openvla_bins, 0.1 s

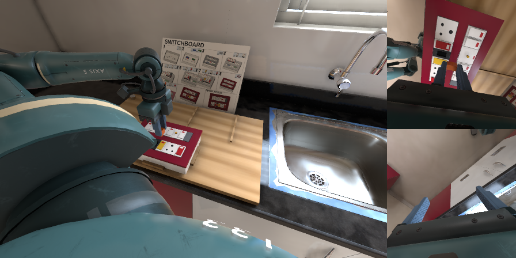R 635 287 -60, 0 73 69, -68 -51 53, 110. L -106 0 511, 0 72 69, 32 -66 68, 23. Base. Head 47 43. Camera 469, 0 -73 -69

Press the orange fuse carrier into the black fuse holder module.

128 128 128 128 128 128 255 122 135 126 128 128 128 28 128 128 128 128 128
